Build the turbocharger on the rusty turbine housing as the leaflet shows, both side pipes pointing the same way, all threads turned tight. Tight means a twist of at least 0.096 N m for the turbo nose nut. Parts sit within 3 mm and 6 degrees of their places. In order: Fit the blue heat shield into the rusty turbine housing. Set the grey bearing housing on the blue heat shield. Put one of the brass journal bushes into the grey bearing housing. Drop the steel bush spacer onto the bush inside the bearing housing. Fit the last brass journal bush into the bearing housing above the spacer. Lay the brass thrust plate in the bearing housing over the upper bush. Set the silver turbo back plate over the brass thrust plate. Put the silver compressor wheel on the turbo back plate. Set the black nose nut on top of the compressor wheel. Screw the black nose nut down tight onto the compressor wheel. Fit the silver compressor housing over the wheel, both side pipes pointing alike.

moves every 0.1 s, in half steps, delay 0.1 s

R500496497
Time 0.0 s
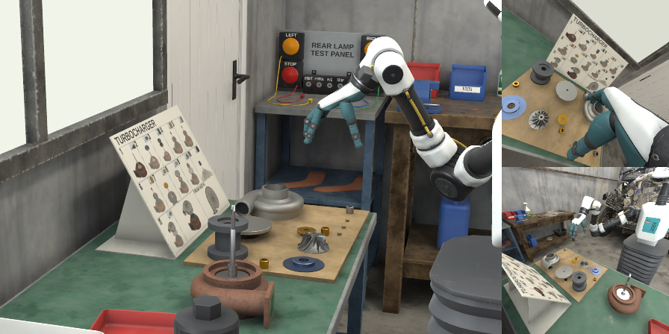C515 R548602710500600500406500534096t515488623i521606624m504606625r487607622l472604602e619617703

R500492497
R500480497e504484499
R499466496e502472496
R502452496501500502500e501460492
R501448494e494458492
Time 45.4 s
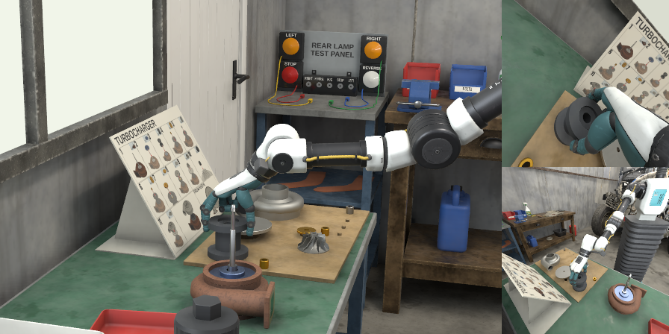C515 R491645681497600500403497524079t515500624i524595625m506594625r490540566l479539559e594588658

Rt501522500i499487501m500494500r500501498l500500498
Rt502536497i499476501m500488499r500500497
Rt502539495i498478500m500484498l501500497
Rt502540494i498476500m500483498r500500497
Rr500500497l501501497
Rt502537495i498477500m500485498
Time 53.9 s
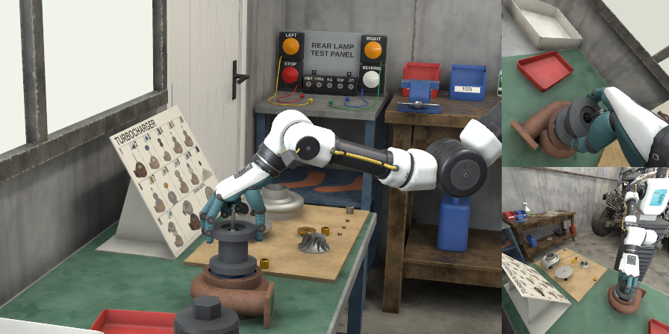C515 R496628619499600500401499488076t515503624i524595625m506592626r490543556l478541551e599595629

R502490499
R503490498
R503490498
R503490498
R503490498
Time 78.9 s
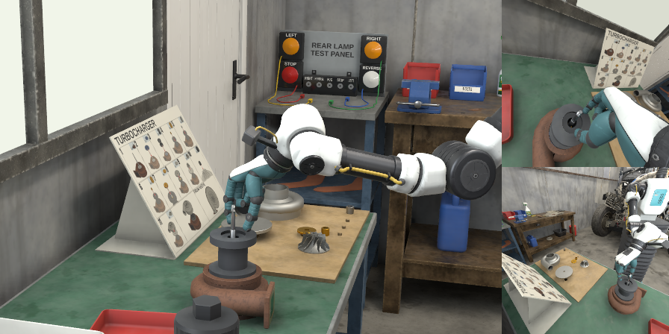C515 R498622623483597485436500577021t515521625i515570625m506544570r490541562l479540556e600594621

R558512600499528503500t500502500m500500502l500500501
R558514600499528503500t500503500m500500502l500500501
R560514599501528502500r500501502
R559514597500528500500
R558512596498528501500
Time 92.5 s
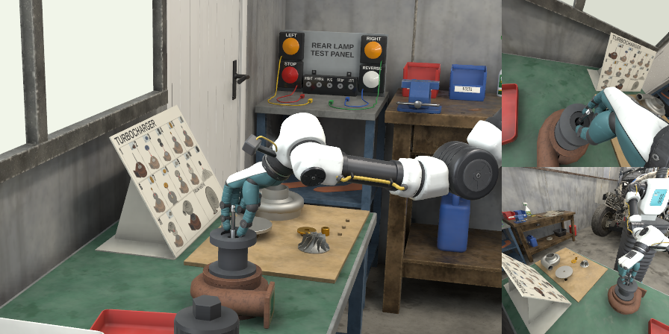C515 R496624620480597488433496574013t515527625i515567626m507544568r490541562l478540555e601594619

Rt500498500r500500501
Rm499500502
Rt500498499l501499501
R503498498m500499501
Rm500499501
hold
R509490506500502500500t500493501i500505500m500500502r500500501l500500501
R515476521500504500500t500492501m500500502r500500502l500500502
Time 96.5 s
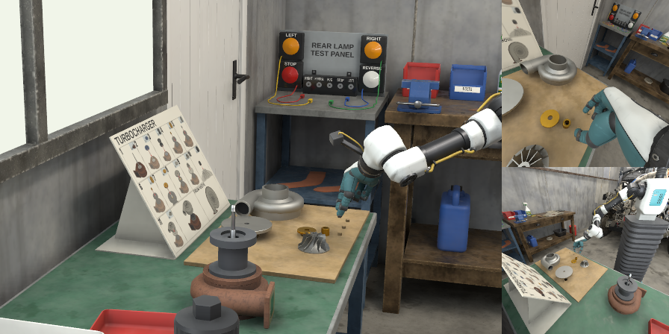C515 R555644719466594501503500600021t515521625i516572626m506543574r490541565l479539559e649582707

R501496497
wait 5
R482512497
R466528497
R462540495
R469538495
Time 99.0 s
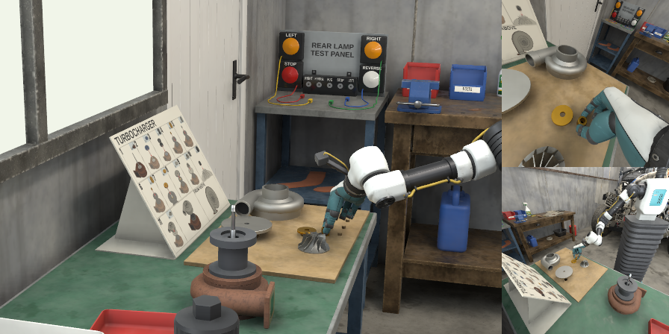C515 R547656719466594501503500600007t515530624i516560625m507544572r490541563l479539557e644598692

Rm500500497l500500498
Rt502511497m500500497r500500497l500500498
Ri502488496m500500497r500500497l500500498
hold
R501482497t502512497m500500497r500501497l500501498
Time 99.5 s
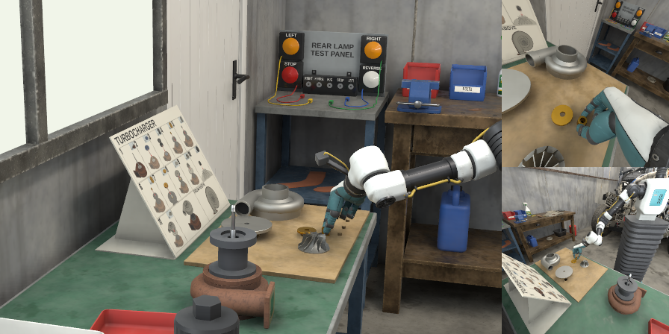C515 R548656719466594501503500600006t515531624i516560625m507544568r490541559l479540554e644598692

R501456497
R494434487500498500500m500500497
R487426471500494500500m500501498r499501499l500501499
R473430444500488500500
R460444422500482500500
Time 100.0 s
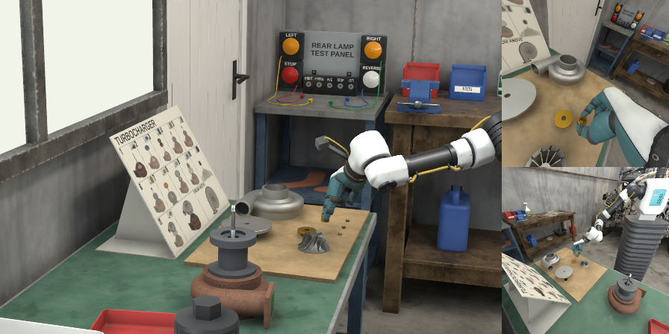C515 R546645716466594500501500600006t515531624i516560625m507544564r490542557l478541552e644593698

R452454405500478500500
R449460400500478500500
R449458400500478500500
R450458402500478500500
R452458401500476500500
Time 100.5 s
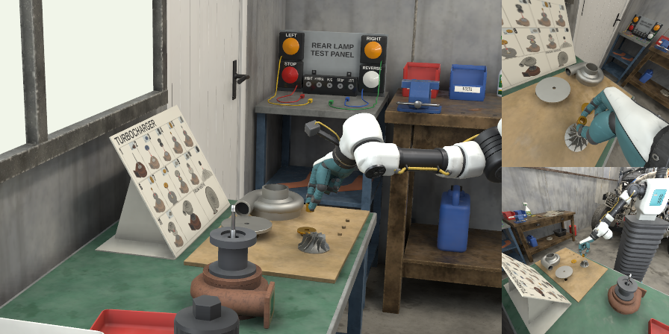C515 R535633694466594494483500599007t515531624i516560625m507545563r490542556l478542551e635602683

R452460401500476500500
R450458402500478500500
R450458402498478501500
R453458402498478501500
R453458402501478502500
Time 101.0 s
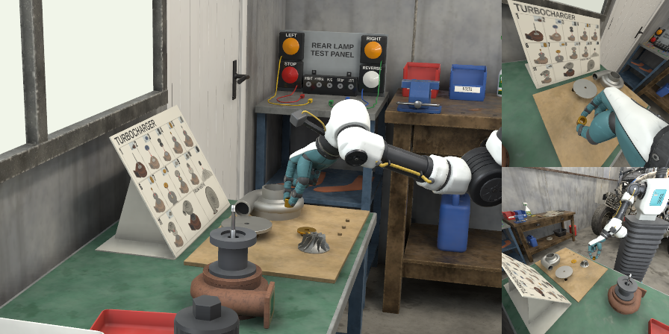C515 R522623669469594488464500593007t515531624i516560625m507545563r490542556l478542551e621608659

R453458402501478502500
R453458402500476500500
R454458404498476501500
R453456402498478501500
R455460410500480500500
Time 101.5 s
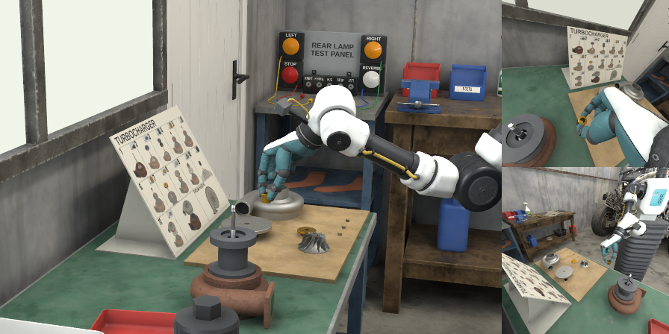C515 R509613644472594481446500584007t515531624i516560625m507545563r490542556l478542551e609604637

R461464421500482500500
R472470438499486503500
R481476453499490503500
R490486471500492500500
R496490486500496500500
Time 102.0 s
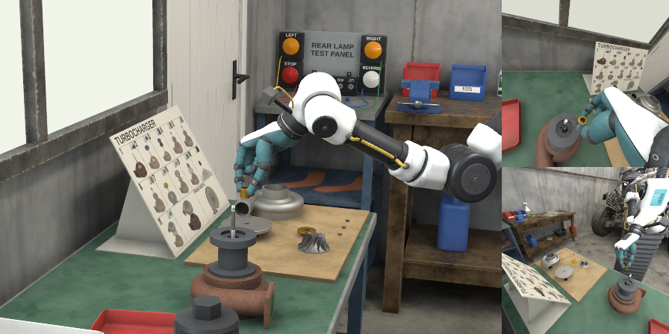C515 R500606625474594478434500576007t515531624i516560625m507545563r490542556l478542551e602596624

hold
R502496499t503512497i501489497m500500499r500501499
hold
hold
hold
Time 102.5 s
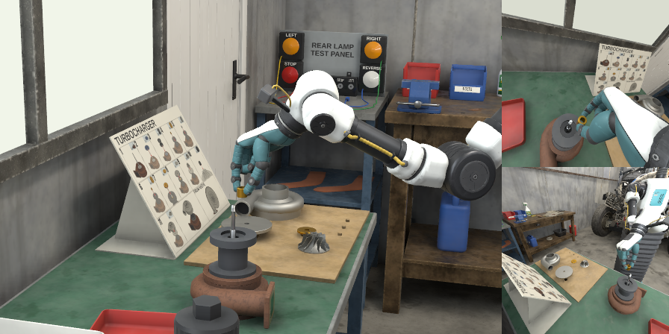C515 R499605624475594477433500574007t516531624i515560626m507545563r490543556l478542551e601595623

hold
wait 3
R506496499
hold
R504496500
hold
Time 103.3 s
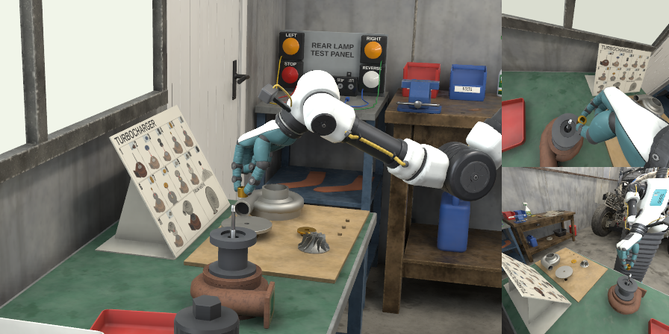C515 R500605624475594477433500574006t516531624i515560626m507545562r490543556l478542551e601595623

hold
R493498488
R485502479t500511497i502487496
R482502478
R485502483
R494502490
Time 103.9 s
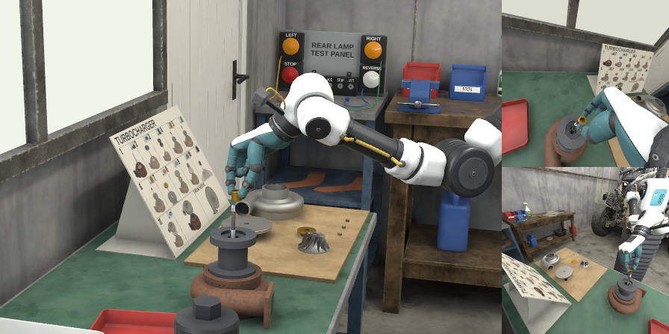C515 R496606621475594477433500574006t515531624i515560626m507545562r490543556l478542551e599593621

R500504496
R503506498
R504512500
R503524498
R502538499
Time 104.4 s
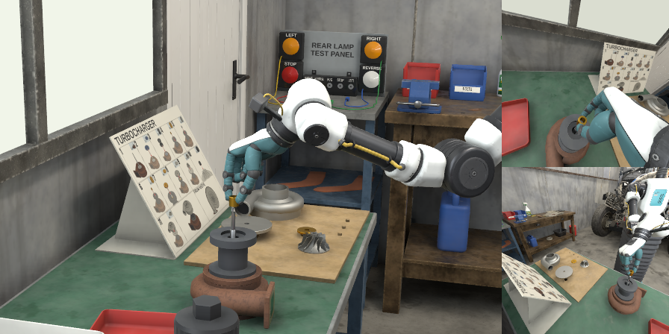C515 R496609620475594477433500574006t515531624i515560626m507545562r490543556l478542551e600593621

R502544499
R503544498
R503538498507500500500
R502534496515500498500
R502526496517500497500
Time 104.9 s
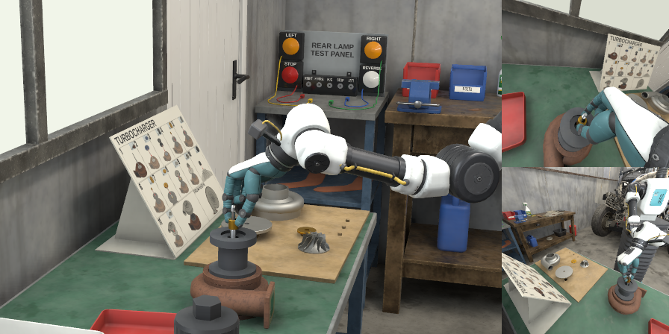C515 R496621620475595480433498574007t515531624i515560626m507545562r490543556l478542551e602596621

R502518496514500496500t501508498i501491497
R503508498511500498500t500503499i500497499
R503500498504500500500t500499500i500501500
Rt500497500i500503500
Rt500495500i500505500
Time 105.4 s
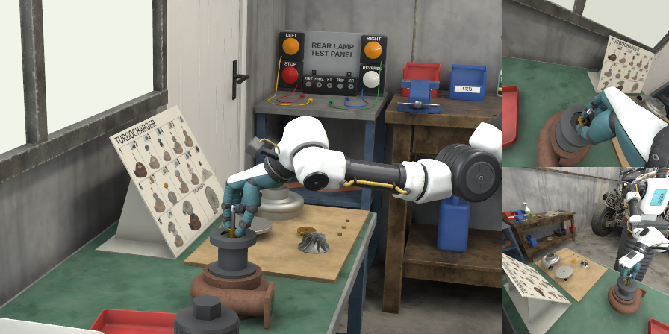C515 R495624620477597489433493574008t515530624i515561626m507545562r490543556l478542551e602595619

Rt500494500i500507499m500499505r500498504l500498504
R502496499t500496500i500504499m500499504r500499503l500499503
Rm500499508r500498507l501498506
Rt499497500i499500500m499499507r500499504l501500503
Rt500501500i500499500m499500507r500499506l501499505
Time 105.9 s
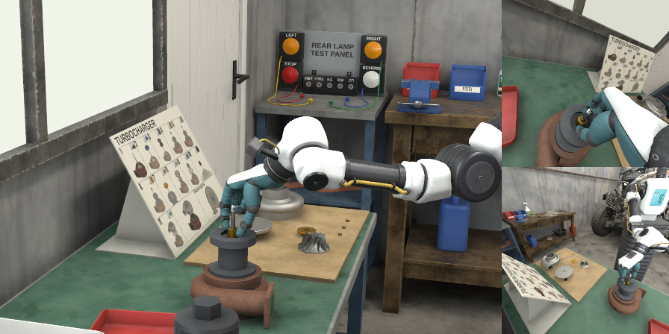C515 R495624620477597488433493574013t515527624i515567625m507543569r490541561l478540556e602595619

Rt500506499i500495499m500500501r500500502l500500501
Rt500504499i501496499m500500498r500501499l500500499
Rt500505499i500496499m500500497r500500497
Ri500498500m500500497r500500497l501501498
Ri500498500m500500497r500500497l501501498
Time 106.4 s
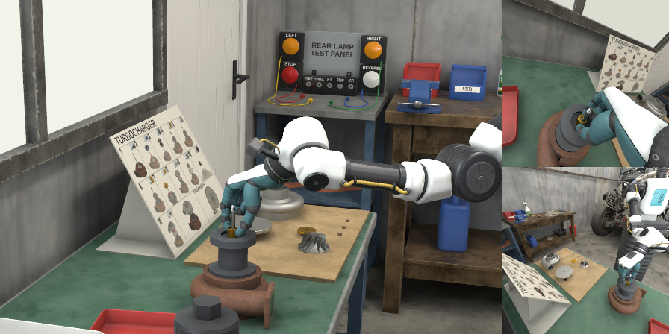C515 R496625620477597488433493574007t515531623i516563624m506543570r490540562l478540556e602595619

Rt500503500m500500497l501501498
Rt500502500i500499500r500501498l500500498
Rm500501499
Rm500501500r500501500
Rt500501500i500501500m500500501r500500501l500500501
R503496501492500502500m500500502r500500502l500500502
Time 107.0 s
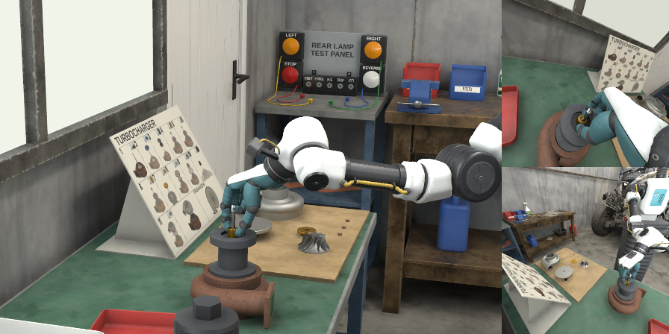C515 R496624620477597488433493574008t515531624i516563625m506544567r490541559l478540554e602595619

R504494502480500505500t500500501i500501500m500500503r500499503
R504494502477500505500t500505499i500497499
Rt501509498i501492498m500500499r500500499l501500499
R502492499t501510497i501491498m500500497r500500497l501501498
R502488499
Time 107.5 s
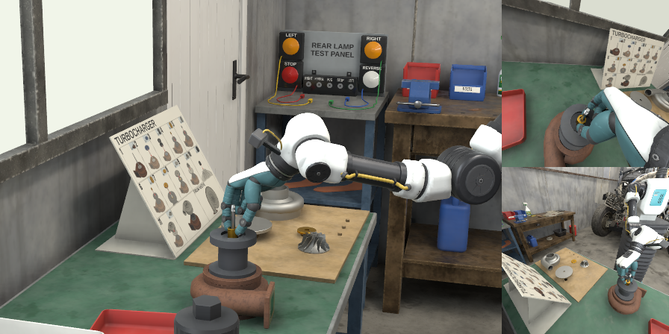C515 R496624620475594477433500574007t515531624i516562624m507544570r490541562l478540555e603597622

R502490496509500504500t501510497m500500497r500500497l500501498
R502494496522500505500i501492498m500500497l500500498
R504500495529500506500r500501498l500500498
R504504495525500506500m500500498
R502506496514500503500t500505499i500497499m500501500
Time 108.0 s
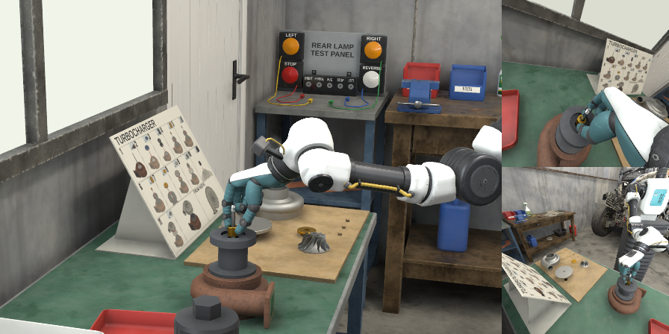C515 R496623620472595491433487573006t515532624i516561625m507544564r490541558l478541552e604597619

R502504499505500501500t500499500i500500499m500500501r500499501l500500501
Rt500497500i500502500
R502498499t500498500
hold
hold
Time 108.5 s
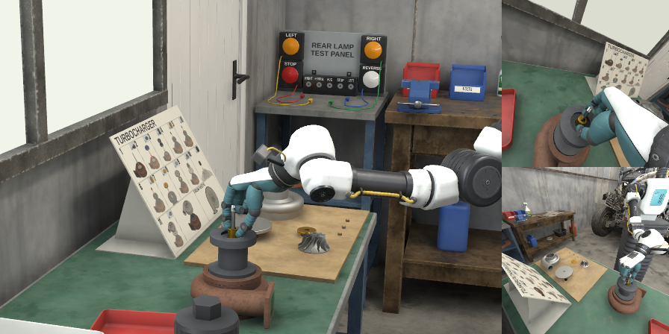C515 R496625620471595495433484573009t515529624i516563625m507544565r491540558l478541553e605597618

hold
hold
Rt500501500
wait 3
R503474501502494499500
R504454502504486495500
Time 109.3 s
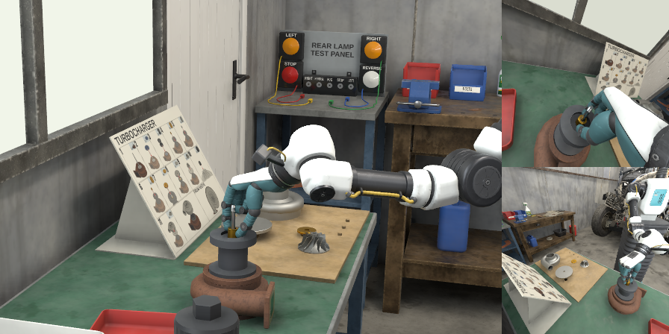C515 R496624620471596494433484573009t515529624i516563625m507544565r491540558l478541553e605597618

R506450506506476491500
R509462506507466489500t500499500i500501500m500500502r500500502l500500502
R509468506509462488500t500498500i499502500m500501504r500500504l500500503
R509468506510462489500m500500504r500499504l501498505
R509468506510462489500t500498500i499502500l500499503
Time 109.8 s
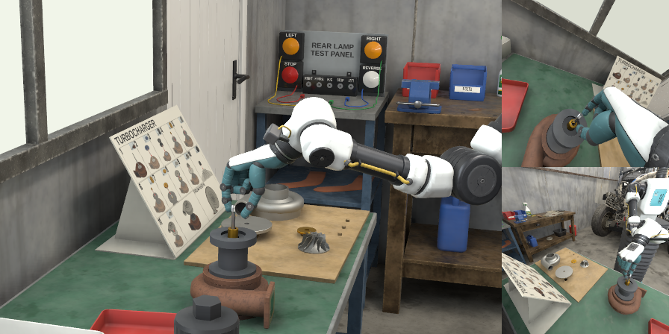C515 R497615622481598494416486552011t515528624i515565625m507544568r491540561l478541555e603597621

R509470506509462488500m500500502r500500502
R507468508509462488500i500501501m500500502r500500502l500500502
R507468508509462488500
R508472505507466489500m499500502r499500502l501499502
R507476503506470491500m499500502
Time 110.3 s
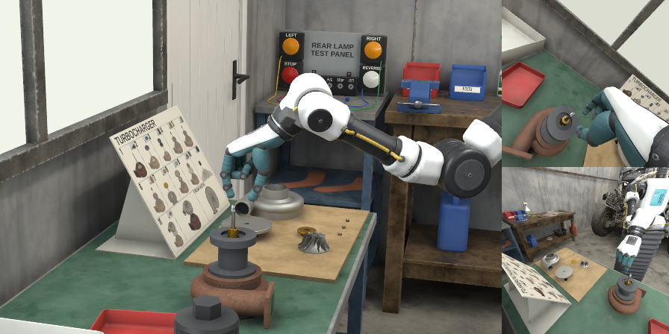C515 R499608624492600498402493520013t515527624i515567626m507544571r491540564l478540559e600595626

R507480503505478492500m500500502
R505486501504484495500m500500502
R504490500m500500502
hold
R502496499500500500500
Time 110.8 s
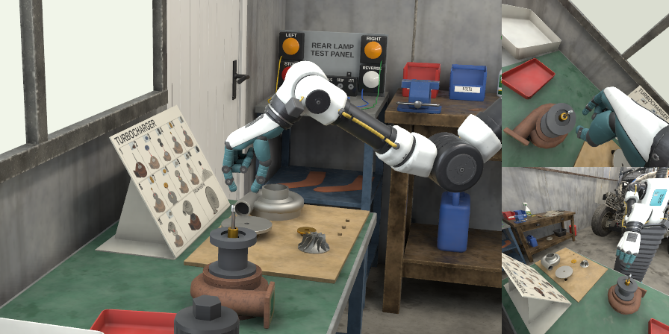C515 R500605625497600500400497505013t515527624i515567626m506543574r490540566l479539560e597592629

R502496499
hold
Rt500499501i500502500m500500501
Rt500491502i500511501m499501509
Rt500477502i502524502m498515535
Rt500467499i506531499m499537547
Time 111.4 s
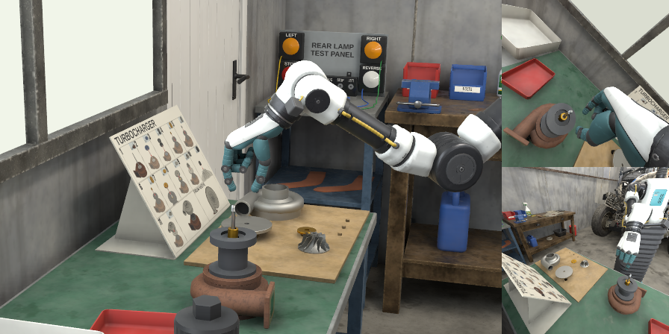C515 R500605625497600500400497505017t515525625i515570626m506543576r490540566l479539560e597592629

Rt501471497i506524497m499558538
Rt501482497i507514497m502543517
Rm502525502
Rt500497499i502507498m501512499
hold
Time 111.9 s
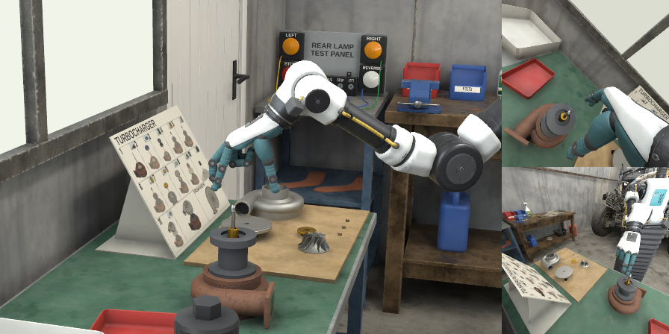C515 R500605625497600500400497505096t515489623i523602626m506599626r490540566l479539560e597592629

R500504493m500504500
R491520482
R485538472
R483552473
R489560478
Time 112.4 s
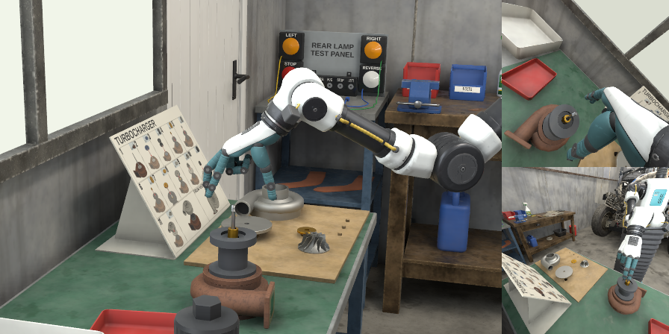C515 R498608623497600500400497505096t515488623i523606624m506606625r490540566l479539560e597592627

R495558489
R501554495
R503552498
R504548500
R502538499
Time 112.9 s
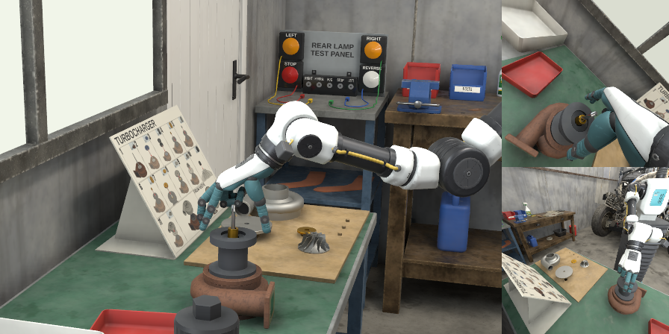C515 R496625619498600500400497505096t515488623i523606624m506606625r490540566l479539560e599594626

R502526499
hold
hold
hold
hold
Ri500498500
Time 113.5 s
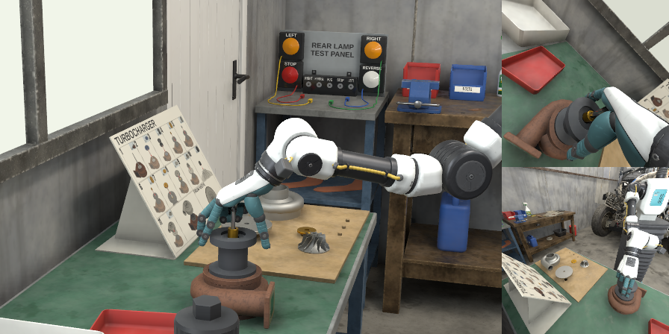C515 R496631619497600500400497505096t515488623i524607624m506606625r490540566l479539560e600595626

Ri500498501
hold
hold
Rt500516501i500496501m500489500
Rt500517501i500499500m500487500
Rt500515501m500488500
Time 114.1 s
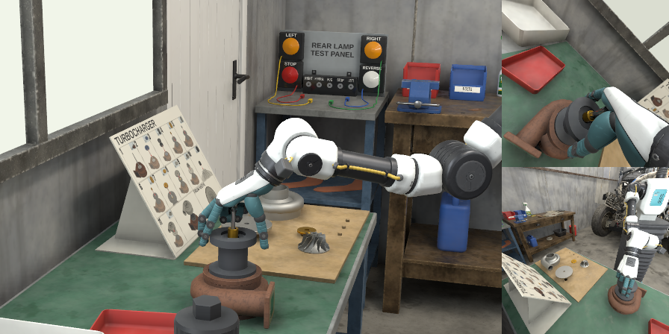C515 R496631619497600500400497505091t515496624i524605624m506600625r490540566l479539560e600595626

Rt500507500i500501500m500489500
Rt500512501i499489503m500494500l500500499
Rt501527499i499482504m500488500r500501498l500500497
Rt502540495i499476504m500482499r500500497l501500497
Ri499480503m500482498
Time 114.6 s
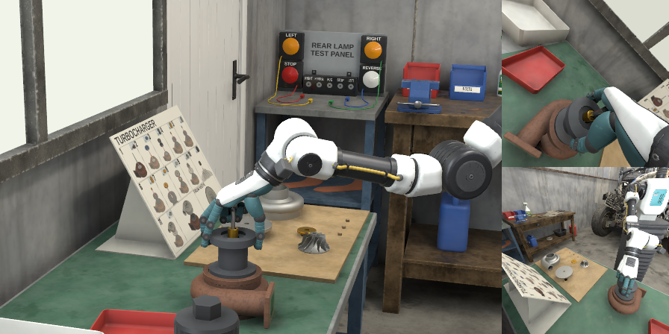C515 R496631619497600500400497505079t516503624i524601625m506594625r490540564l478539558e600595626

Rt502539494i499482503r500500497l501501498
R503490498r500500497l501500498
R503488498l500500498
R501484497m500482498r500501497l500500498
R502484496
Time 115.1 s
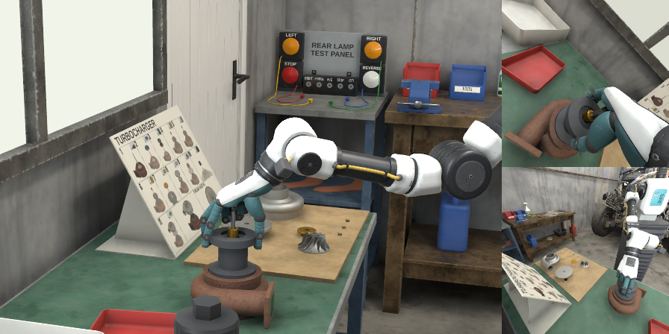C515 R496631619498600500400498505078t516504624i525601625m506594625r490540560l479539555e600595626

Rr500501497l500501498
hold
hold
Ri498483502r500501499l500501499
hold
hold
